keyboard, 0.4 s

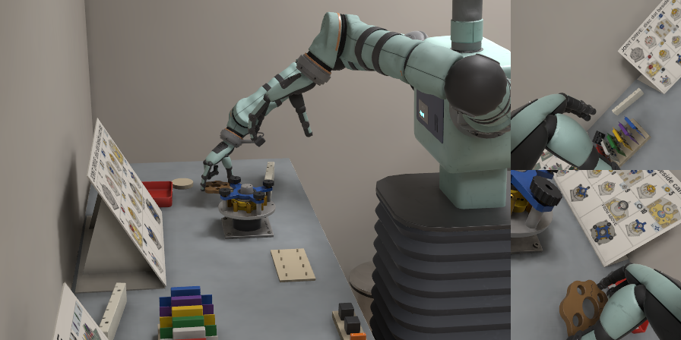R -100 806 2123, 0 100 0, -86 0 -51, 48, tips 13 -2 104, 13 80 105, 5 38 53. L 48 455 1464, 0 100 0, 99 0 11, 81, tips 13 10 103, 18 -89 104, 3 -90 105. Base. Camera 859, 0 34 94, 100 0 0

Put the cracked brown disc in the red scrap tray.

R> a66 r5 w7 e27 x15
